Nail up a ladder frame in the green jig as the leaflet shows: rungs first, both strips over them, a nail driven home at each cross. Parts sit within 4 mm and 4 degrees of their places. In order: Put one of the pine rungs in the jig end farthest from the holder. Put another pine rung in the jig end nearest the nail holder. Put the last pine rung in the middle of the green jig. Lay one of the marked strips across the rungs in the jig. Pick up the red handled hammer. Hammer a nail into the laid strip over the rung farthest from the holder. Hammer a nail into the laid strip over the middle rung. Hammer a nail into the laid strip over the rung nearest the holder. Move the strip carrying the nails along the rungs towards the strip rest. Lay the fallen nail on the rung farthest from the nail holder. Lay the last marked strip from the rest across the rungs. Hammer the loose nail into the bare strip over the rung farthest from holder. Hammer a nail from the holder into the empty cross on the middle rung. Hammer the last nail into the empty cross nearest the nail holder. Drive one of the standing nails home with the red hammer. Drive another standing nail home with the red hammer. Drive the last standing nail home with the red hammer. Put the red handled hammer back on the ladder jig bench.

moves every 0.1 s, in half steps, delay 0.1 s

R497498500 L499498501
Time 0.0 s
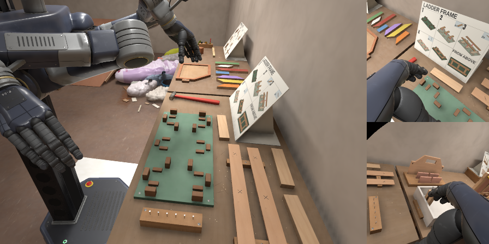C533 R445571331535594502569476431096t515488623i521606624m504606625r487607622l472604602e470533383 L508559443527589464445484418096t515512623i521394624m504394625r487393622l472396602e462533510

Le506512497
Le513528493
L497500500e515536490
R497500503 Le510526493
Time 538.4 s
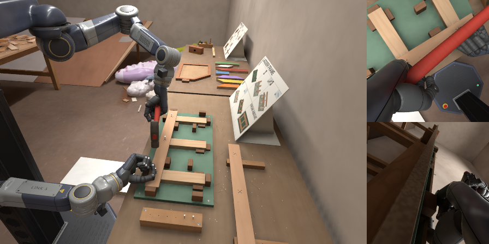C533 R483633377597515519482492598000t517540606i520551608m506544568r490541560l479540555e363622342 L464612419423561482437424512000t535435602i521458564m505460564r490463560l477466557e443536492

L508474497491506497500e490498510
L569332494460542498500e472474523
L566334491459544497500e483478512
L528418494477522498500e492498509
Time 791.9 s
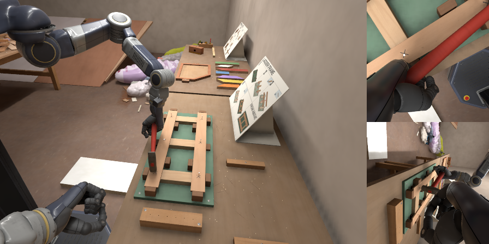C533 R463610320574562526467500594000t517539606i520551607m506544568r490542561l478540555e384532245 L463622420421561491439421505000t535435602i520457565m506459564r490463560l478466557e435540479

L503448489e500498500
Lm499499498
hold
hold
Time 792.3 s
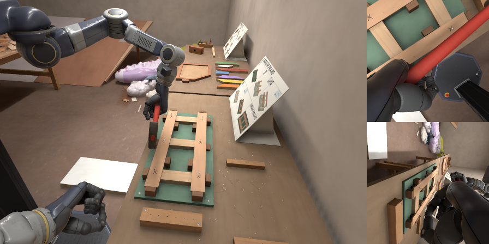C533 R463610320574562526467500594000t517539606i520551607m506544568r490542561l478540555e384532246 L465603416417553485444419520000t535435602i520458564m506460564r490463560l478466557e435537479

hold
Li501500496
L500496500
L504494504494504492500m500499498r500493492
L507492507491506486500
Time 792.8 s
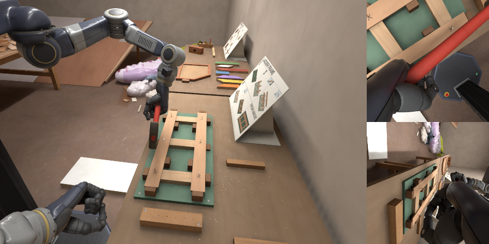C533 R463610320574562526467500594000t517539606i520551607m506544568r490542561l478540555e384532246 L466603416417554485444419520000t535435602i521458564m505460564r490463560l478466557e435537479

L504492507490506488500
L503492506491504492500
L500496503494502494500
hold
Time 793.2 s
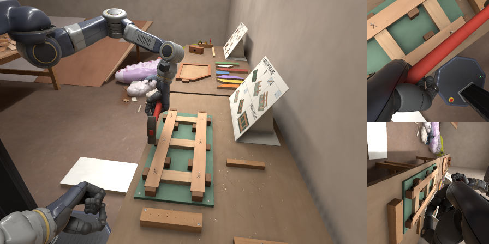C533 R463610320574562526467500594000t517539606i520551607m506544568r490542561l478540555e384532246 L467602417420559486440424525000t535435602i521458564m505460564r490463560l478466557e433537480

Li500500496
hold
L492544509513496495500i499500496r499493492
L477660530554486490500e532514475
L467696538565484487500e550524459
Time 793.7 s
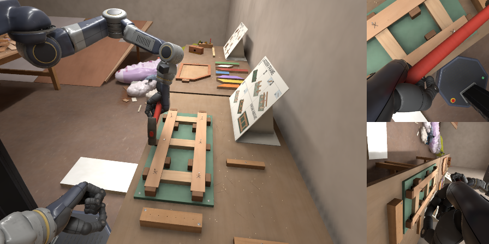C533 R463610320574562526467500594000t517539606i520551607m506544568r490542561l478540555e384532246 L467606418421560488439424521000t535435602i521458564m505460564r490463560l478466557e433537480

L496506502500500497500i500499496e499500501
L523336473442512506500r499493492e454478536
L504456496486504497500m501499498e489492509
L471652530551490490500e544526465
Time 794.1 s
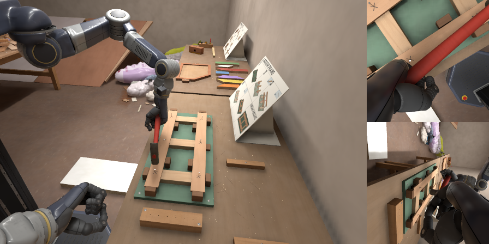C533 R463610320574562526467500594000t517539606i520551607m506544568r490542561l478540555e384532246 L467612419422562490438423514000t535435602i520458563m505460564r490463560l478466557e434537479

L485570513521496498500e521512484
L525352471448512505500i501498498e460480531
L515400487468506502500e471482522
L477612525538492492500m499499498e533518474
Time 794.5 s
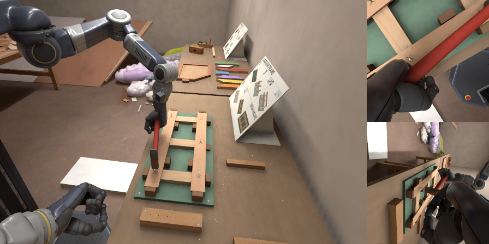C533 R463610320574562526467500594000t517539606i520551607m506544568r490542561l478540555e384532246 L466615419422562492438423512000t535435602i520458563m506459564r490463560l478466557e435537479

L475620523538492495500i500498498r499493493e535518472
L514408480466508504500e475490520
L521360478453510505500e458478532
L490542510514498494500i500499496m500499498e514504488
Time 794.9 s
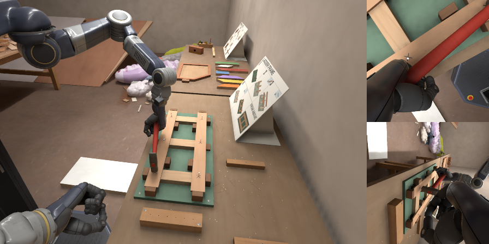C533 R463610320574562526467500594000t517539606i520551607m506544568r490542561l478540555e384532246 L465619420422562494437423508000t535435602i521457564m505459564r490463560l478466557e436538478

L471650530549490492500e543526466
L500480494492502500500e496500504
L525340471445512506500e456478535
L501476499493502499500e494492503
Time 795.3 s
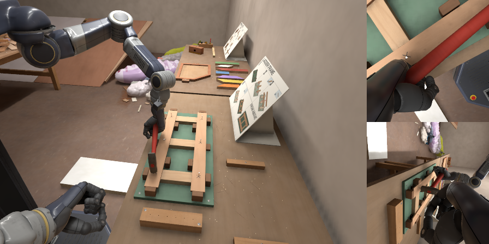C533 R463610320574562526467500594000t517539606i520551607m506544568r490542561l478540555e384532246 L465623421423564496436423505000t535435602i521457564m505459564r490463560l478466557e437538477

L470656532552488492500e547526462
L489548509514496500500r500493493e512506490
L526340470445512506500r500493493e456478535
L512416490475506501500e478488517
